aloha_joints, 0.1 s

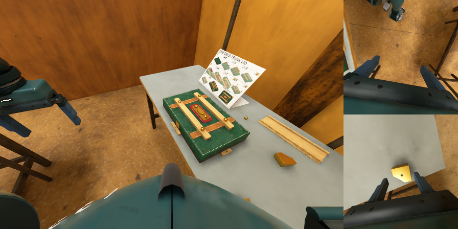R joints 99 99 -127 41 -69 71 -72, 143 -795 75, -1 0 -100, 19 -98 -1, 69. L joints 144 81 -122 128 -70 102 -113, 310 331 303, 1 0 -100, -34 94 0, 110. Torso joints 417. Base. Head 0 45. Camera 110 0 548, 71 0 -71, 0 -100 0
[2.521, 1.409, -2.127, 2.238, -1.227, 1.783, -1.973, 1.00, 1.732, 1.725, -2.224, 0.723, -1.208, 1.240, -1.250, 0.63, 0.417, 0.000, 0.000, 0.000, 0.002, 0.787]

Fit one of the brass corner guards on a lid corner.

[2.520, 1.408, -2.127, 2.238, -1.227, 1.782, -1.973, 1.00, 1.739, 1.680, -2.336, 0.688, -1.102, 1.198, -1.279, 0.63, 0.417, 0.000, 0.000, 0.000, -0.001, 0.787]
